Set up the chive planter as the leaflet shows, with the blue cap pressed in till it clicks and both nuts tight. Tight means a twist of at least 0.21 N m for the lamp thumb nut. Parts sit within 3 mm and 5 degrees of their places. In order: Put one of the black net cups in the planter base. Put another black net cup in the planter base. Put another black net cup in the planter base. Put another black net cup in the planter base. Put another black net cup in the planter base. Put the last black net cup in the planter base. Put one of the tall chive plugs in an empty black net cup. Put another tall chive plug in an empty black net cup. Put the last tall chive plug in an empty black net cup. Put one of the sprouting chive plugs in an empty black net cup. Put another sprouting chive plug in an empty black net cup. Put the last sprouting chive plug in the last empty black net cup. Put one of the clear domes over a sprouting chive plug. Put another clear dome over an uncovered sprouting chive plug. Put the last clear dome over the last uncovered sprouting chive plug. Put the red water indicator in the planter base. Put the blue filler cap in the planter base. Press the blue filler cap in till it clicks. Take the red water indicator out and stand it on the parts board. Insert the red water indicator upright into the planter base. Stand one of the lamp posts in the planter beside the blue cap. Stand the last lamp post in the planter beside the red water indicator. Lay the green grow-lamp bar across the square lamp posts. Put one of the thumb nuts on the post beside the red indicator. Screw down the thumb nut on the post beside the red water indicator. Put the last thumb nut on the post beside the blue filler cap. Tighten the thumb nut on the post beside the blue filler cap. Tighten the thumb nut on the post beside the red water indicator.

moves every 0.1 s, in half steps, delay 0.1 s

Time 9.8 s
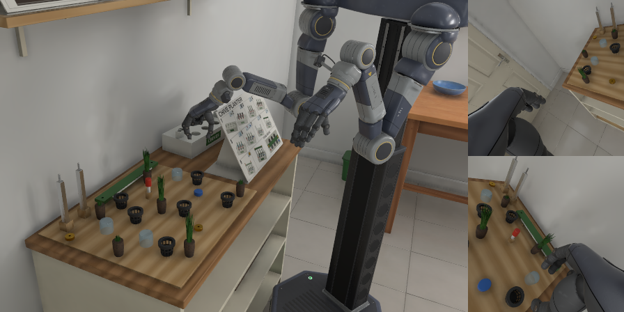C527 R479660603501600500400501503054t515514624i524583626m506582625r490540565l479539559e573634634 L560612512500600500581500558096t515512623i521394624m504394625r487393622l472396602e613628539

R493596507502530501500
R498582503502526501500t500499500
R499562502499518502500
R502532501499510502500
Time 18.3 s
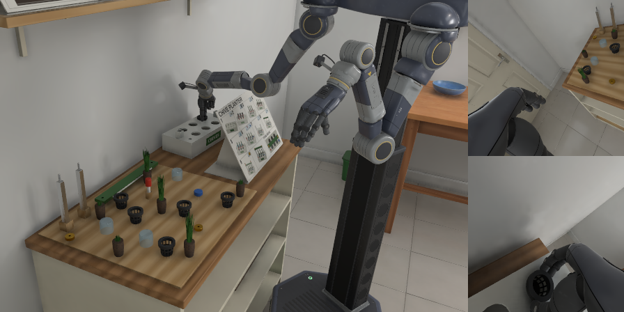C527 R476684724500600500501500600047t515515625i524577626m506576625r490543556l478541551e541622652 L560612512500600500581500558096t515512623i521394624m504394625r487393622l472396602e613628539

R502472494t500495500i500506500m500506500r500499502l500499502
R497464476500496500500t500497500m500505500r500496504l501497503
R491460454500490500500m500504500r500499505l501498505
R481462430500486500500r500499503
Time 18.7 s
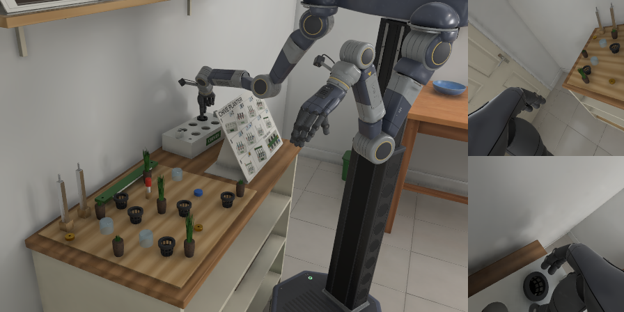C527 R475678721500600500499500600057t515510625i524583626m506582625r490541559l478539553e542623648 L560611512500600500581500558096t515512623i521394624m504394625r487393622l472396602e613628539

R476470412500486500500r500501504
R475476404500484500500r500501503l500500502
R476482402500484500500r500500503
R478486403498484499500l500500502
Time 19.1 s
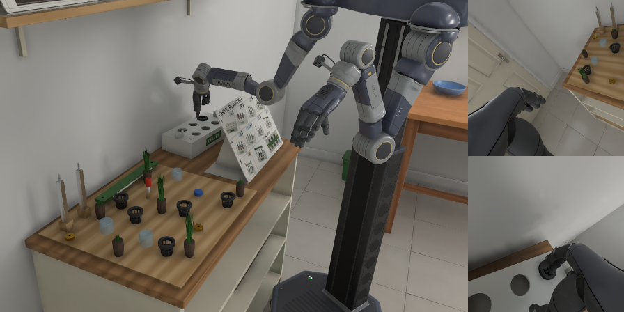C527 R469672701500600501487499599058t515510625i524583626m506583625r490542563l479539557e546627641 L560612512500600500581500558096t515512623i521394624m504394625r487393622l472396602e613628539

R479488402498484499500
R483488400499486502500r500499501l501500502
R486492399499486502500r500499501
R490494400500484500500r500499501e512506486
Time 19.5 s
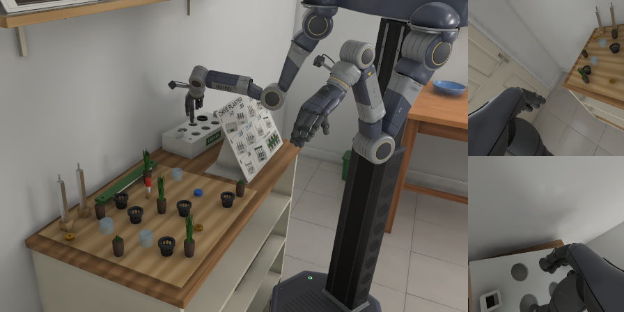C527 R465670679499600500476499597058t515510625i524583626m506583625r490541565l479539559e549628635 L560612512500600500581500558096t515512623i521394624m504394625r487393622l472396602e613628539

R494494398498484499500r500500501
R500496397498484499500
R504498397500484500500
R510498399500484500500
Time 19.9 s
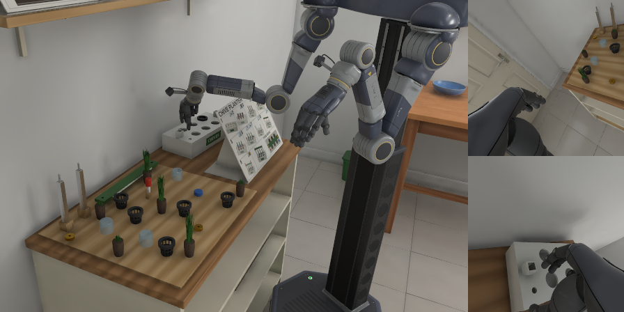C527 R463669656500600501464499593058t515510625i524583626m506583625r490540566l479539560e552629632 L560612512500600500581500558096t515512623i521394624m504394625r487393622l472396602e613628539

R514498400500484500500
R523500401498486499500
R528500402497486500500
R534500404499484502500
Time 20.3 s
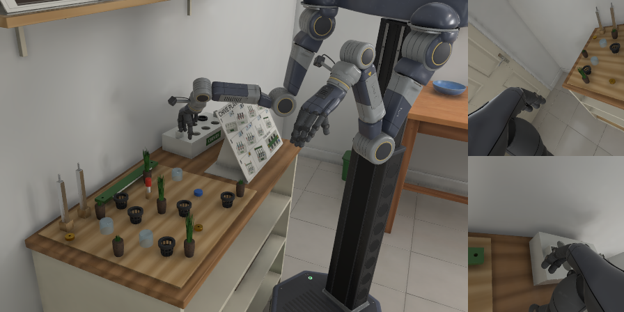C527 R467669634500600501453500588058t515510625i524583626m506583625r490540566l479539560e556631629 L560612512500600500581500558096t515512623i521394624m504394625r487393622l472396602e613628539

R538502405500484500500
R544506406498484499500
R548506409498484499500
R552508412500484500500
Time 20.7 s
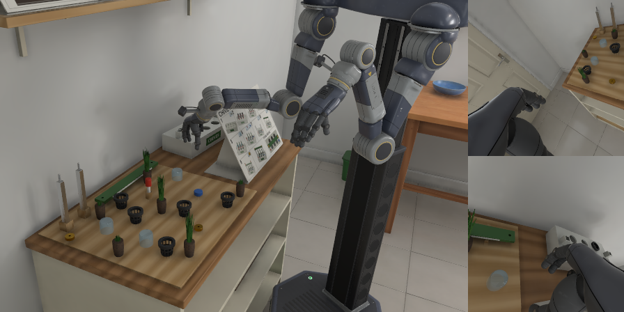C527 R475670612499600500443500582058t515510625i524583626m506583625r490540566l479539560e561632627 L560612512500600500581500558096t515512623i521394624m504394625r487393622l472396602e613628539

R555508416500484500500
R557510416498484499500
R561514418498486499500
R561516421500486500500
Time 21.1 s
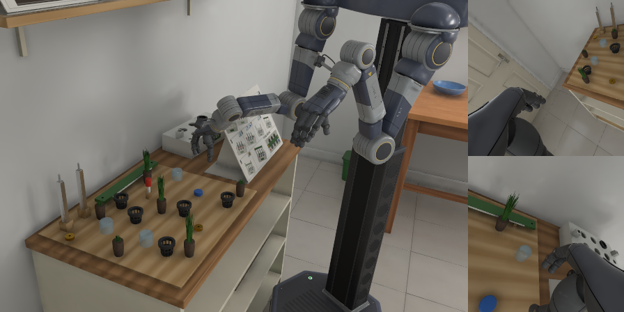C527 R487673593499600500433499574059t515510625i524583626m506583625r490540566l479539560e564632626 L560612512500600500581500558096t515512623i521394624m504394625r487393622l472396602e613628539

R563518422500484500500
R563524425498484499500
R561530428498484499500
R549536441500486500500
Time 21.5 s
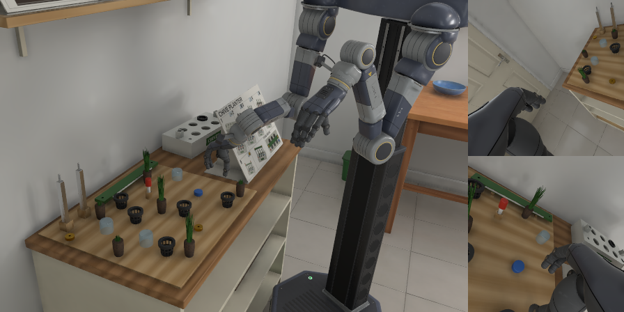C527 R501678575499600500425499566058t515510625i524583626m506583625r490540566l479539560e565632623 L560612512500600500581500558096t515512623i521394624m504394625r487393622l472396602e613628539

R536538459500490500500
R519526479498494499500
hold
hold
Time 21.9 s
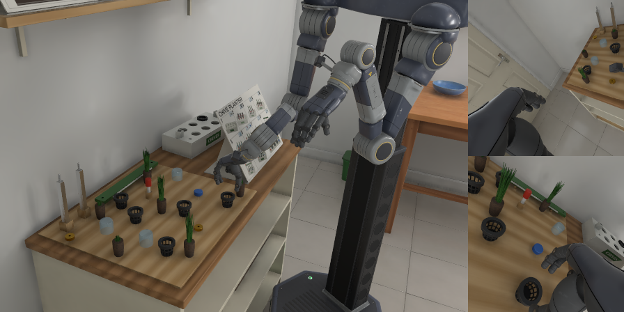C527 R507685567499600500421499561059t515510625i524583626m506583625r490540566l479539560e565632621 L560612512500600500581500558096t515512623i521394624m504394625r487393622l472396602e613628539

hold
hold
hold
R505520503
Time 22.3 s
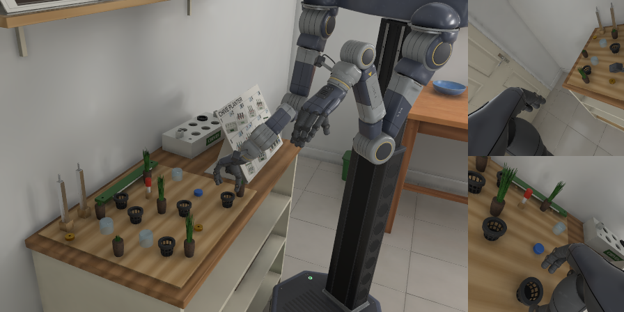C527 R507684568500600500421500561059t515510625i524583626m506583625r490540566l479539560e565632622 L560612512500600500581500558096t515512623i521394624m504394625r487393622l472396602e613628539

R507542505
R505546503
R500538503
R500522503500500500500
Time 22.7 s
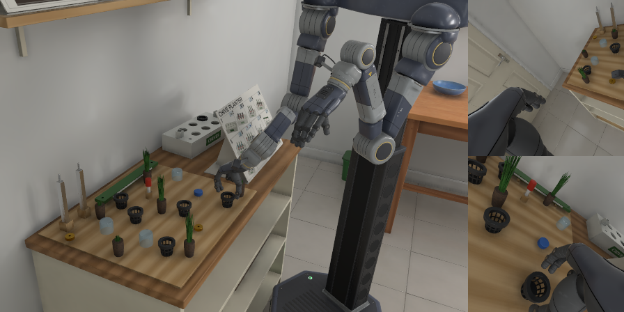C527 R508694568500600500421500561059t515510625i524583626m506583625r490540566l479539560e565632621 L560612512500600500581500558096t515512623i521394624m504394625r487393622l472396602e613628539

R502506501
hold
hold
Rt500504500i500496500m500496500
Rt500505500i500495500m500495500
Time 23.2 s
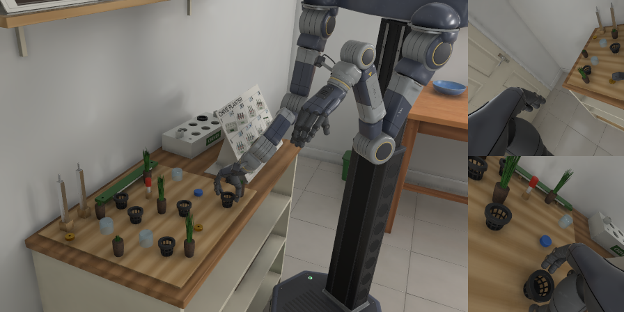C527 R508695568500600500421500561057t515511625i524583626m506583625r490540566l479539560e565632621 L560612512500600500581500558096t515512623i521394624m504394625r487393622l472396602e613628539

Rm500495500
Rt500504500i500495500m500495500
Rt500504500i500495500m500495500
Rt500504500i500494500m500495500
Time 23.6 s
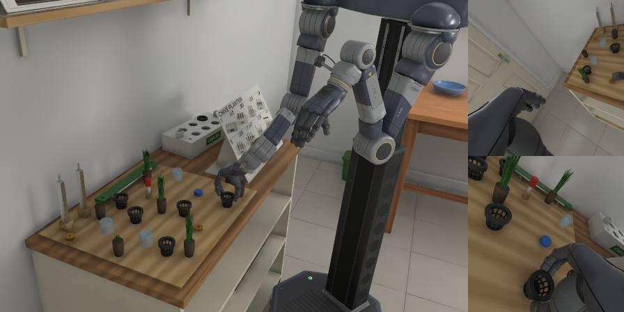C527 R508695568500600500421500561046t515515625i524576626m506576625r490540566l479539560e565632621 L560612512500600500581500558096t515512623i521394624m504394625r487393622l472396602e613628539

Rt500499500i500499500m500495500
Rt500503499i499498499m500499499
Rt500509499i499496499m500499499r500500498l500500498
Rt500511498m500499499r500500497
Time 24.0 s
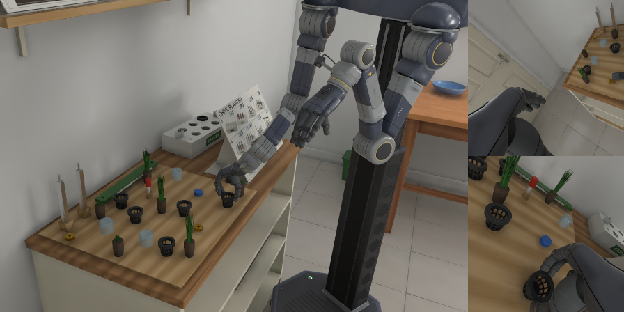C527 R508695568500600500421500561044t515515624i524575625m506574625r490540566l479539560e565632621 L560612512500600500581500558096t515512623i521394624m504394625r487393622l472396602e613628539

R502496501i500495500m500497500l501500497
R502484501t501509499i500494499m500496499r500500497
R498470503r500500497l501500497
R485454511500496500500r500500497
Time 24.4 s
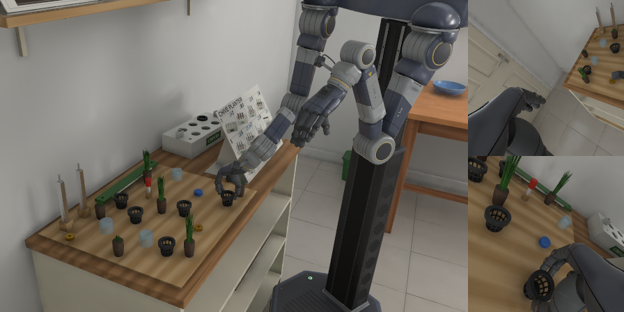C527 R507691568500600500421500561043t515516624i524575625m506574625r490540562l480539556e565632622 L560612512500600500581500558096t515512623i521394624m504394625r487393622l472396602e613628539

R469440520500490500500
R447440533500486500500r500500497l500500498
R427448544500484500500
R418456550500486500500
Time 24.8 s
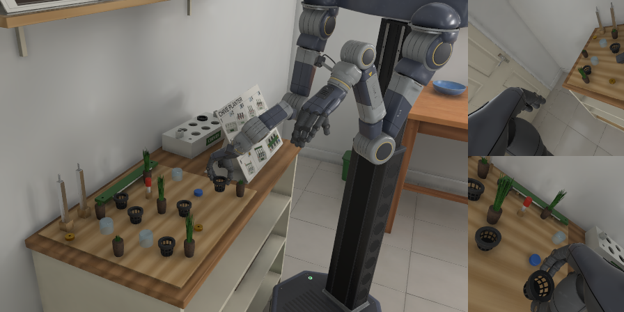C527 R496679575500600500415500553043t515516624i524574625m506574625r491540559l479539554e565632625 L560612512500600500581500558096t515512623i521394624m504394625r487393622l472396602e613628539

R416462553500486500500r499501498l500501498
R415466555502484501500e476496510
R415470558500484503500
R417474562499484502500
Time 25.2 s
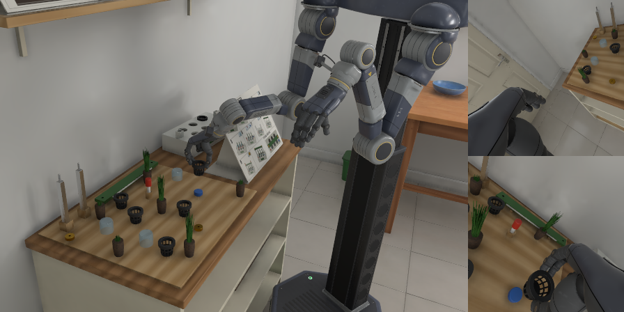C527 R477672587500600500410500543043t515516624i524574625m506574625r490541557l479540552e561632627 L560612512500600500581500558096t515512623i521394624m504394625r487393622l472396602e613628539

R419474563500486500500r500502499l500501499
R423476568500486500500
R425478572499484502500
R430482578500484503500
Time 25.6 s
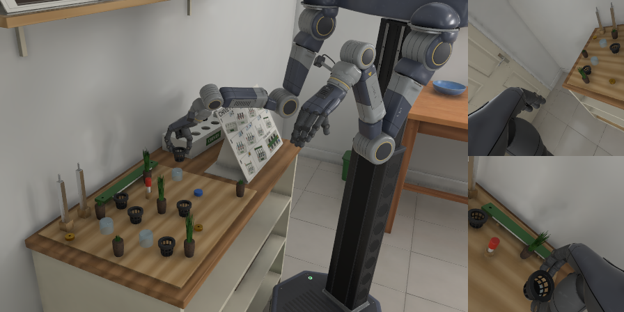C527 R458667602501600500405501532043t515516624i524574625m506574625r490542556l478541551e554630628 L560612512500600500581500558096t515512623i521394624m504394625r487393622l472396602e613628539

R438482584500486503500
R446484590500486500500
R456486594500484500500
R467488599499484502500
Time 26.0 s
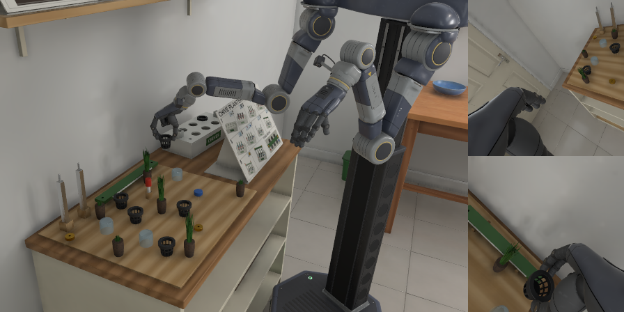C527 R446664621501600500402501520043t515516624i524574625m506574625r490542556l478541551e547627632 L560612512500600500581500558096t515512623i521394624m504394625r487393622l472396602e613628539

R479488603500484503500
R492490605502486501500
R503492607500486500500
R514496605500484500500t502509499r500501500l500501500
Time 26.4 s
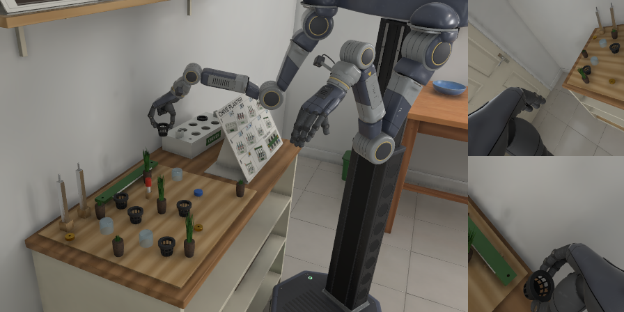C527 R442662645500600500400500509043t515516624i524574625m506574625r490542556l478541551e545626639 L560612512500600500581500558096t515512623i521394624m504394625r487393622l472396602e613628539

R522498604502484501500
R529498604502486501500
R536500601500486500500
R540504599500484500500
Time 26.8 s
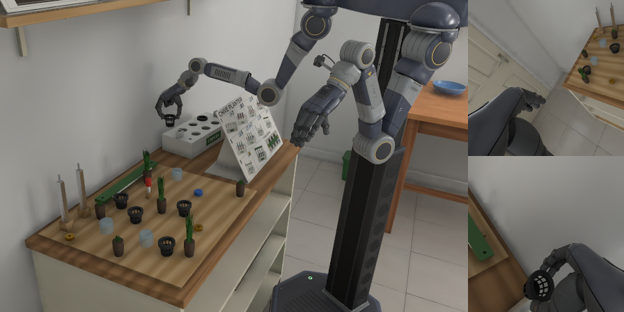C527 R448662668500600500400500498043t516516624i524575625m506574625r490543556l478542551e545626646 L560612512500600500581500558096t515512623i521394624m504394625r487393622l472396602e613628539

R543506599500484500500
R547510597500484500500
R549512593500484500500e503490544
R549518593500486500500
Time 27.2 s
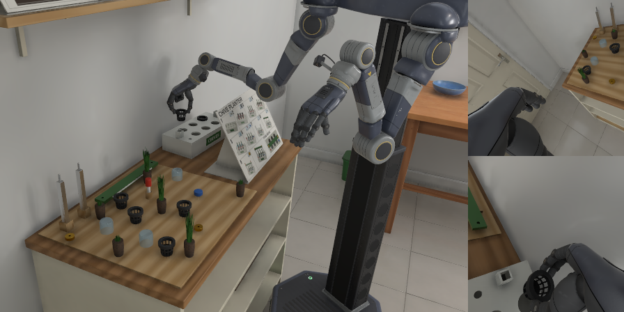C527 R458665690500600500401500485043t516516624i524575625m506574625r490543556l478542551e546624654 L560612512500600500581500558096t515512623i521394624m504394625r487393622l472396602e613628539

R549524591500486500500
R541532573502486501500
R532536552502488501500
R518524527
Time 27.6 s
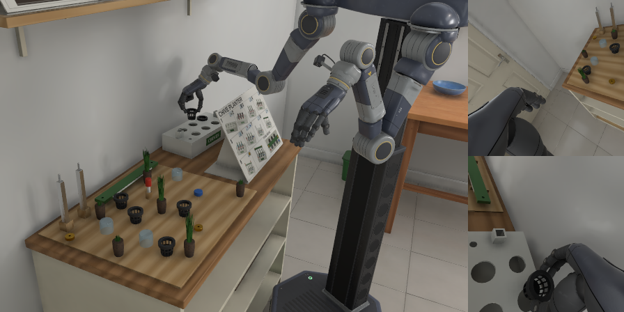C527 R466672706499600500403499475043t516516624i524575625m506574625r490543556l478542551e546621663 L560611512500600500581500558096t515512623i521394624m504394625r487393622l472396602e613628539

R507506507
hold
hold
hold
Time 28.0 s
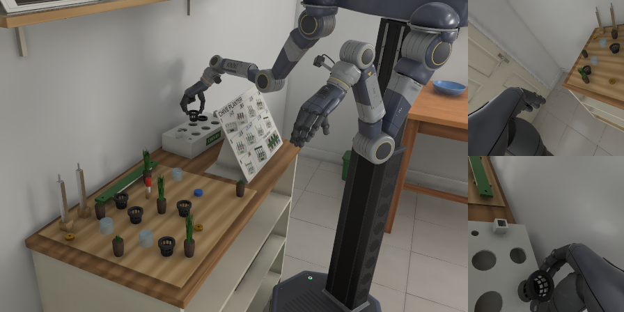C527 R467673707499600500403500475043t516516624i524575625m506574625r490543556l478542551e546620664 L560612512500600500581500558096t515512623i521394624m504394625r487393622l472396602e613628539

hold
R500514500
R497532500
R500538500
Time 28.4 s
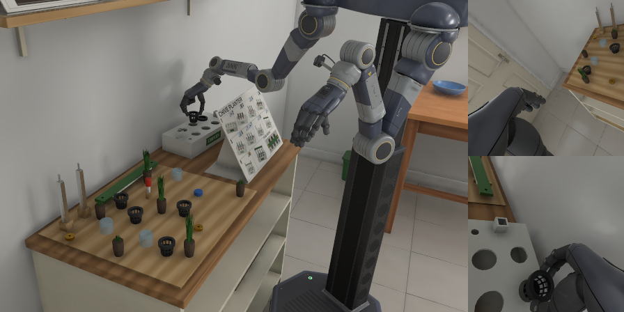C527 R466677708500600500403500475043t516516624i524575625m506574625r490543556l478542551e545620664 L560612512500600500581500558096t515512623i521394624m504394625r487393622l472396602e613628539

R503538500
R503534500
R503524500
R503512500t500509499m500497500
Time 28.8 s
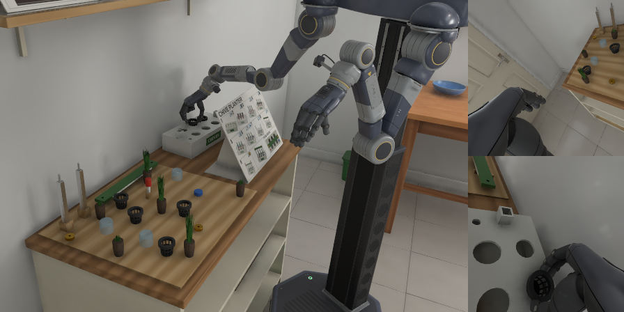C527 R466685707500600500403500475043t516516624i524575625m506574625r490543556l478542551e544619665 L560612512500600500581500558096t515512623i521394624m504394625r487393622l472396602e613628539

hold
hold
hold
hold
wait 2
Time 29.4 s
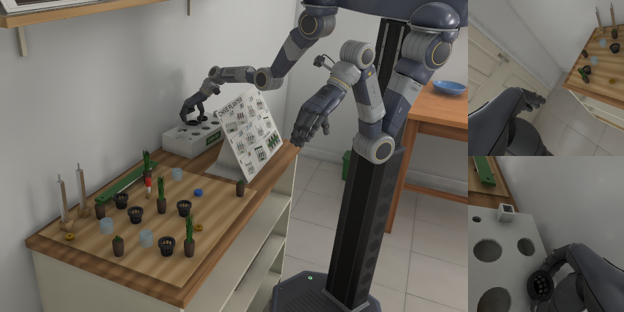C527 R466685707500600500403500475043t515516624i524574625m506574625r490543556l478542551e544619665 L560612512500600500581500558096t515512623i521394624m504394625r487393622l472396602e613628539

hold
R504496498t500505500i500498500m500498500
R504494498t501500500i500499500m500499500
Rt500499500i500502500m500502500
R503494500t500497500i500503500m500503500
R503482500t500496500i500504500m500504500
